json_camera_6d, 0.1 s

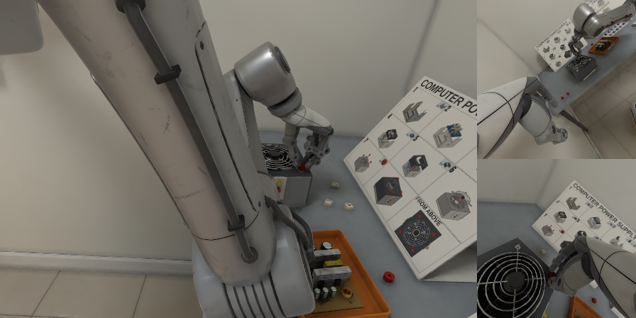R 140 4 658, -2 86 51, 96 -12 23, 9, tips 16 37 134, 26 64 135, 6 61 135, -11 46 60. L -237 -289 794, -6 86 50, -99 -10 5, 31, tips 13 -18 134, 16 -84 136, 7 -47 80, -11 -43 71. Base. Camera 438, 7 -86 -50
{"right": {"position": [0.140, 0.004, 0.658], "rotation": [-0.261, -0.500, 0.826, 0.965, -0.116, 0.235], "gripper": 0.009, "thumb": [0.016, 0.037, 0.134], "index": [0.026, 0.064, 0.135], "middle": [0.006, 0.061, 0.135], "ring": [-0.011, 0.046, 0.060]}, "left": {"position": [-0.237, -0.289, 0.794], "rotation": [-0.093, 0.494, -0.864, -0.994, -0.103, 0.049], "gripper": 0.031, "thumb": [0.013, -0.018, 0.134], "index": [0.016, -0.084, 0.136], "middle": [0.007, -0.047, 0.080], "ring": [-0.011, -0.043, 0.071]}, "base": [0.000, 0.000, 0.000]}

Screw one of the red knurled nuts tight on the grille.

{"right": {"position": [0.141, 0.003, 0.657], "rotation": [-0.629, -0.427, 0.650, 0.777, -0.309, 0.549], "gripper": 0.011, "thumb": [0.016, 0.036, 0.134], "index": [0.026, 0.064, 0.135], "middle": [0.006, 0.062, 0.135], "ring": [-0.011, 0.046, 0.060]}, "left": {"position": [-0.236, -0.289, 0.794], "rotation": [-0.094, 0.496, -0.863, -0.993, -0.104, 0.048], "gripper": 0.031, "thumb": [0.013, -0.018, 0.134], "index": [0.016, -0.084, 0.136], "middle": [0.007, -0.047, 0.080], "ring": [-0.011, -0.044, 0.072]}, "base": [0.000, 0.000, 0.000]}
